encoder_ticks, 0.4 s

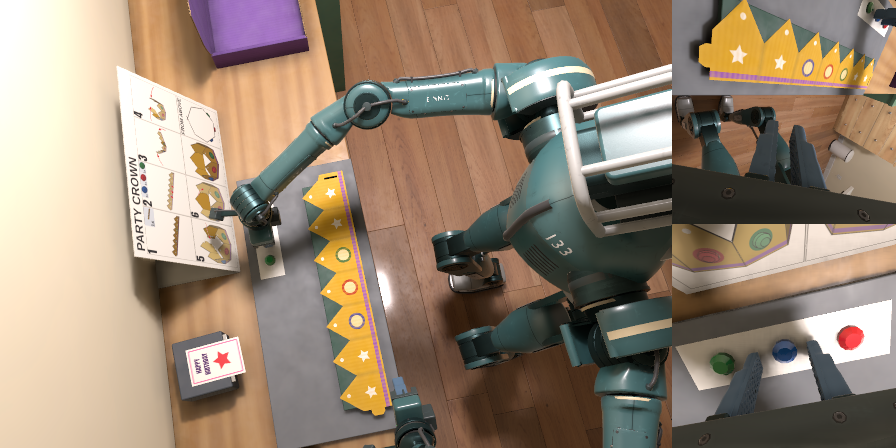R joints 88 14 -122 43 -67 67 -155, 615 -187 30, 0 -1 -100, 0 -100 1, 46. L joints 106 71 -120 111 -51 53 -159, 404 215 155, 0 -65 -76, 0 -76 65, 14. Torso joints 395. Base. Camera 474 257 1379, -1 -30 -95, -98 20 -5
3049,2203,655,2537,1289,2812,287,46,3260,2854,678,3312,1465,2653,235,14,395,0,0,2048

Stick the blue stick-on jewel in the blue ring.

3039,2199,656,2528,1287,2807,284,46,3259,2853,678,3312,1465,2653,235,14,395,0,0,2048
